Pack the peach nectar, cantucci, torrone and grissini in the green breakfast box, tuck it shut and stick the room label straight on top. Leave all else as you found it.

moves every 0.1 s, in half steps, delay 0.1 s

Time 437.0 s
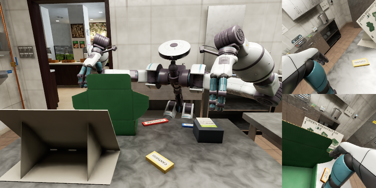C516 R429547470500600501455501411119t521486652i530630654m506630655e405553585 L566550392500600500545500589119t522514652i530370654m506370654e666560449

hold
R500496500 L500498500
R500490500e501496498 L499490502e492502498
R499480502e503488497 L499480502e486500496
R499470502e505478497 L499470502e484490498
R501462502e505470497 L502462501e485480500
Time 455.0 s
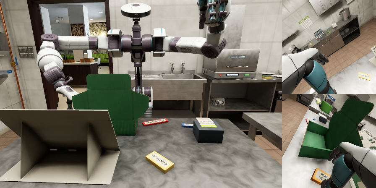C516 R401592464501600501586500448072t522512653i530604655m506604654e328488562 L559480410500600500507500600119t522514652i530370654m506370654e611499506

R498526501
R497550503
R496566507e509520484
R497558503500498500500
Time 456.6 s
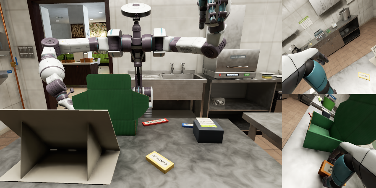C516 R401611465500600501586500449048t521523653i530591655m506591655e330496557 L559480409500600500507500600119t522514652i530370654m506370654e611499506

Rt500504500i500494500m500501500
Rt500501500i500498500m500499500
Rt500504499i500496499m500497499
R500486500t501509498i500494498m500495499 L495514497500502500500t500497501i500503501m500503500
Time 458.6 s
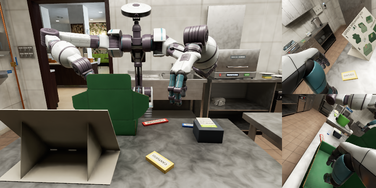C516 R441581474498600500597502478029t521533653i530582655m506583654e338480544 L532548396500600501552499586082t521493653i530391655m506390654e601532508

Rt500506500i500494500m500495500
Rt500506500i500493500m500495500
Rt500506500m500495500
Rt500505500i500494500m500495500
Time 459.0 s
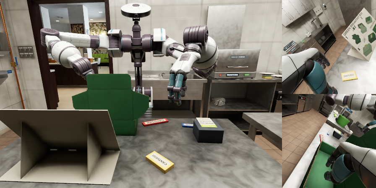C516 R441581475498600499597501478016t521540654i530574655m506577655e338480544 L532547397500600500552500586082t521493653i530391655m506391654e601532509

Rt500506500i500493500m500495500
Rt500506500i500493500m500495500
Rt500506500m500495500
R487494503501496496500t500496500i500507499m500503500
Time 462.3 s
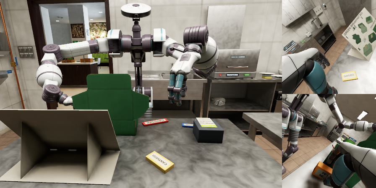C516 R411605483535594506592465515042t521526653i530589655m506589655e330507559 L532547396500600500552500586082t521493653i530391655m506391654e601532508

R500522500t500506500i500495500m500495500
R500508500t500505500i500495500m500495500
Rt500504500i500495500m500500499
Rt500504500i500495500m500502500
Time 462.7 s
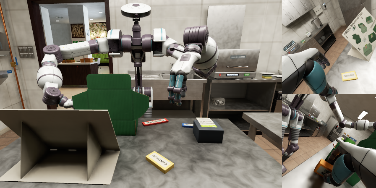C516 R411608483535594506592465515030t521533654i530583655m506583655e331508558 L532547396500600500552500586082t521493653i530391655m506391654e601532509

Rt500502499i500499499m500498499
Rt501507498i500496499m500496500
Rt501511497i500494498m500494499
Rt501512497i500493498
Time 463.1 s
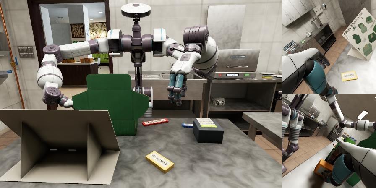C516 R411608483535594506592465515028t521534653i530581654m506582654e331508558 L532547396500600500552500586082t521493653i530391655m506391654e601532509

Ri500493498m500496499 L500500500
hold
hold
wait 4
R501470502 L491522495500504500500
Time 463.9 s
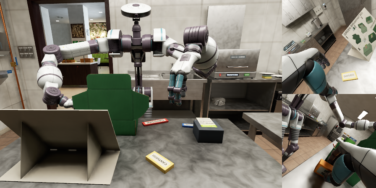C516 R411608483535594506592465515026t522535653i530580654m506581654e331508558 L532547396500600500552500586082t521493653i530391655m506391654e601532509

R501438502500502500500 L482548491500510500500
R498408499499508502500e478456535 L470574488500516500500
R498396499501518502500e473450545 L467582485500518500500
R506388493501526502500e474452551 L463592484500518500500
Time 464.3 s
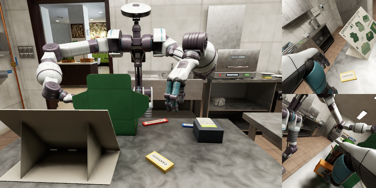C516 R411598484534594505593466513026t522535653i530580654m506581654e329504562 L529555395500600500557500582082t521493653i530391655m506391654e599535508

R519398493501528502500e477460546 L463598482500518500500
R546414481499518504500e493468511 L462594479498520499500
R578436473498508506500e510476470 L463592482498520499500
R603468470498504506500e524486440 L467588483498518499500
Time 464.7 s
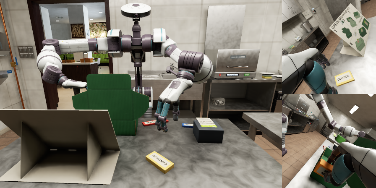C516 R415578481532595499595468497026t522535653i530580654m506581654e324495570 L521573391500600500567500574082t521493653i530391655m506391654e591541507

R616488471498506506500e531490432 L472576482500514500500
R618504478499510504500e533494430 L476560487500512500500
R617506482499512502500e538492427 L479544492498510499500
R614512485499512502500e543490427 L490524497
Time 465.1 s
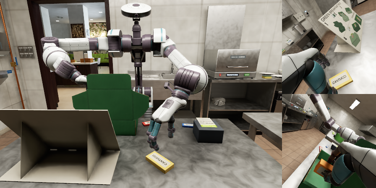C516 R437574475527596498596473494026t522535653i530580654m506581654e330492556 L515589388500600501575499566082t521493653i530391655m506391654e582544505

R614512483498514501500e550484422 L496506499
R610514484499514502500e552478423
R601516486499512502500e555476426
R582512487499510502500e550474437
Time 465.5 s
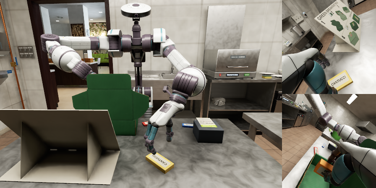C516 R459577472525597496596475485026t522535653i530580654m506581654e340489541 L514592388500600500576500564082t521493653i530391655m506391654e580545505

R563508490498508501500e545472450
R534508497e527484470
R512504501
hold
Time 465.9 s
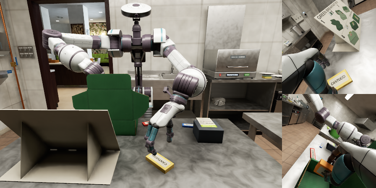C516 R472579469523597495595476480026t522535653i530580654m506581654e349484530 L514593388500600500576500564082t521493653i530391655m506391654e580545505

hold
R500500500
hold
hold
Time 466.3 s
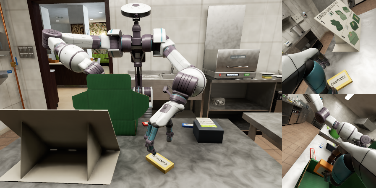C516 R472579470523597495595476480026t522535653i530580654m506581654e348484530 L514592388500600500576500565082t521493653i530391655m506391654e580545505

R502500499m500496499
hold
hold
hold
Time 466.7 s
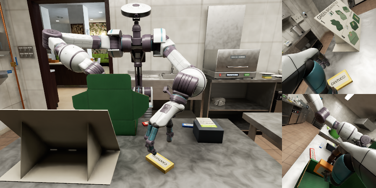C516 R473579469523597494595476480026t522535653i530580654m505581654e349484529 L514592388500600500576500565082t521493653i530391655m506391654e581545505

R498534499501500498500 L500524500
R498570499e503556497 L499550502
R496598501501500496500e505576495 L499570502
R499590498 L496562499
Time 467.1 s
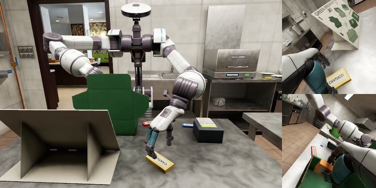C516 R473588470524597495595475480026t522535653i530580654m505581654e349490529 L514599388500600500576500565082t521493653i530391655m506391654e579547505

R498580499499500498500 L498546499
R499568502 L499540504t500498500m500502500
R499548502 L501532502t500495500i500504500m500505500
R500534500t500508498i500496499 L502528501t500495500m500505500
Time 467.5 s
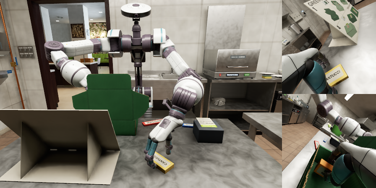C516 R472603469526596495594474480026t522535653i530580654m505581654e350503529 L514608388500600500576500565081t522492653i530391655m506392654e577551507

R500520500t500503500i500499500m500499500 L500518500t500495500i500504500m500505500
Rt500499500i500501500m500501500 Lt500496500i500504500m500505500
Lt500496500i500504500m500505500
Rt500499500i500501500m500502500 L500500500t500496500i500504500m500505500
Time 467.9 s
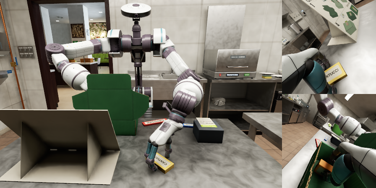C516 R472607469526596495594474480028t522533653i530581654m505582654e351507529 L514611388500600500576500565069t522486653i530397655m506398655e576552507

R499500502t500499500i500501500 Lt500496500i500505500m500505500
Rt500497500i500503500m500503500 Lt500496500i500505500m500505500
Rt500496500i500506500m500505500 Lt500496500i500505500m500505500
Rt500496500 Lt500496500i500505500m500505500
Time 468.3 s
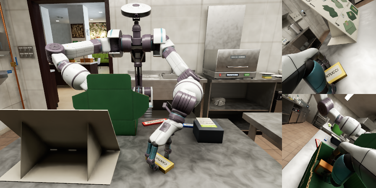C516 R472607469526596494594474480033t521531653i530584654m505584654e351507529 L514611388500600500576500565058t522482653i530402655m506405655e576552507

Ri500503500 Lt500496500i500505500m500505500
Lt500501500i500506500m499500500
Li500506500m500499500
Lt500495499i500502499m500502499
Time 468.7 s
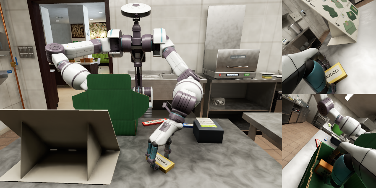C516 R472607469526596494594474480039t521529653i530588654m505588655e351507529 L514611388500600500576500565054t522482653i529408655m506407655e576552507

R498500499 Lt500489499i500503499m500504499
Lt501485499i500505499m500505499
Li500507499
Li500508499m500506499
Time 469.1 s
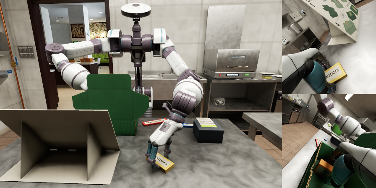C516 R472607469526596495594474480039t521529653i530588654m505588655e351507530 L514611388500600500576500565051t522479653i530407655m506407654e576552507

hold
Lt500488498
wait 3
R499500502
hold
hold
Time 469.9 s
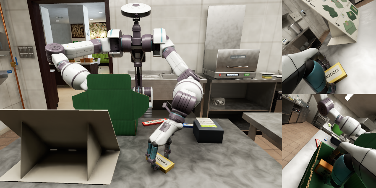C516 R472607470526596495594474480039t521529653i530588654m505588655e351507530 L514611388500600500576500565051t522479653i530408655m505408655e576552507

hold
R500470500e496474501 L500470500
R500436500t500502500i500499500m500498500e489450501 L501440502
R500400500t500503500i500496500m500497500e486426505 L509406513500500500500
R498394506500498500500t500504500i500499500m500499500e485424508 L518406534503498497500
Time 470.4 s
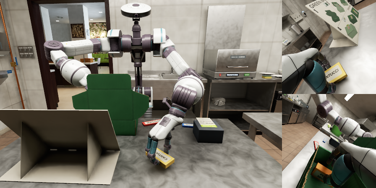C516 R472598469526596494594473480038t521529653i530587654m505587655e349503530 L514603388500600499576500565051t522479653i530408655m505408655e578550507

R490394514498488506500t500501500m500499500e485426510 L524404548503498497500
R482404522499476512500i500501500e487436511 L529402555503498495500
R476426529500468516500t500504499i500497499m500498499e491452510 L532412565505498495500
R470434527498464516500t500501500i500499500m500499500e494460509 L532408565505498495500
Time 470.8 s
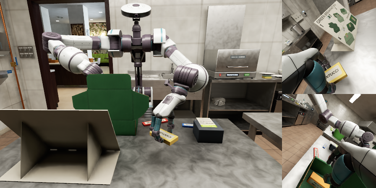C516 R469579473522597495597478490034t521531653i530586654m505585654e346488532 L519585398504600501575497566051t522479653i530408655m505408655e590547510

R464442526498460516500i500501500e493468511 L532406567505500495500
R456452525498460514500t500503499i500499500m500499500e494478509 L528414572508502494500
R450450516499460512500t500499500i500499500m501500500e494482509 L519414576505506495500
R443452512499458510500e494484509 L509416581505510497500
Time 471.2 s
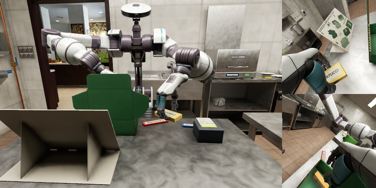C516 R461567478513599497598487516030t522534653i530585654m505584654e345482534 L526567412507600503575492565051t522479653i530408655m505408655e602542514

R440454507500458508500e496486507 L496426590502516499500
R437456504500458508500e498486506 L485430593502520501500
R433458503500458508500e499486504 L470442597499526504500
R432460500500458506500m499500500e502486501 L459452599498530506500
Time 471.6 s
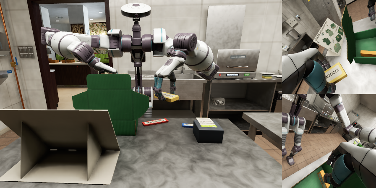C516 R449558479509600498590492543032t521532653i530585654m506584654e343479537 L525552430509600502582492557051t522479653i530408655m505408655e611538518

R431462496500458506500e503486497 L448464600500534506500
R432460490500458506500e508484494 L441468596500536508500
R433468486502458507500e512486487 L433482594500536508500
R437470479502458507500e518484480 L426488590499536510500
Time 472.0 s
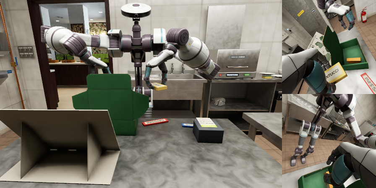C516 R435550479507600500574495567032t521532653i530585654m505584654e342476538 L514545449504600498593497536051t522479653i530408655m505408655e614539521

R442476470500458506500e524486473 L417502583502536509500
R448480461498458506500e529488469 L412512574502534509500
R453484452498458506500e535490462 L405526559502528507500
R457492445500456506500e541492457 L400542550502520507500
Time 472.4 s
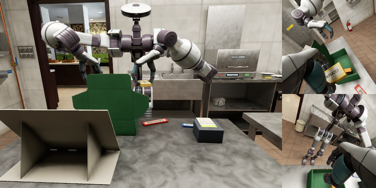C516 R424545473504600501552497585032t521532653i530585654m505584654e346473534 L498545465498600496599502514051t522479653i530408655m505408655e610543520

R459496435498458506500e549496449 L399554535501514504500
R463496428498458506500e553494448 L401558523501510502500
R470502426498460506500e558498447 L405564514502506501500
R477508425498464506500e560502446 L407572506502502499500
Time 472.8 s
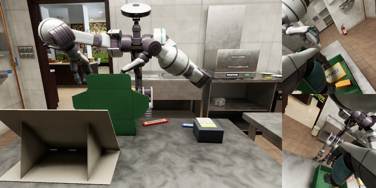C516 R416543460502600501526499597032t521532653i530585654m505584654e354472526 L478556472496600498600504505051t522479653i530408655m505408655e598550517

R483508431497470503500e553502456 L410572496501498498500
R490508445497476503500e542502466 L411576491501496498500
R494508469497486503500e526502480 L420574489501494498500
L429570487501494498500
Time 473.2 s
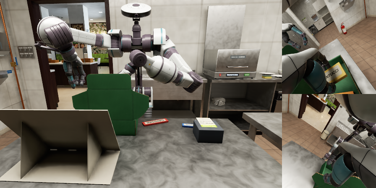C516 R412545448501600500507499600032t521532653i530584654m505584654e364473517 L460571472498600500600502506051t522479653i530408655m505408655e584557514

L440554486499494498500
L451546489499494498500
L473530493
hold
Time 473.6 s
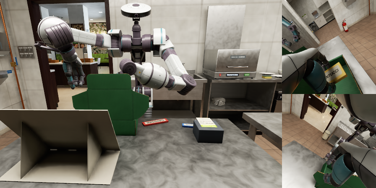C516 R412545448500600500506500600032t521532653i530584654m505584654e366473516 L449582470500600500600499510051t522479653i530408655m505408655e573562513

hold
hold
L500500500
L499520498
